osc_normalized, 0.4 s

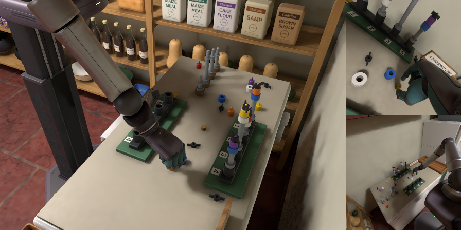R 587 -174 43, 2 1 -100, 100 5 3, 13, tips 15 27 124, 16 67 125, 6 43 74, -10 40 66, -21 40 59. Base. Camera 870 -681 739, -36 66 -66, 88 48 0

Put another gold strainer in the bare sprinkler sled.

[-0.001, -0.002, -0.047, 0.000, 0.000, 0.000, 0.90, -0.001, 0.032, 0.000, 0.001, -0.046, 0.001, 0.000, 0.000, 0.000, 0.000, 0.000, 0.000, 0.000, 0.000, 0.000, 0.000, 0.000, 0.000]
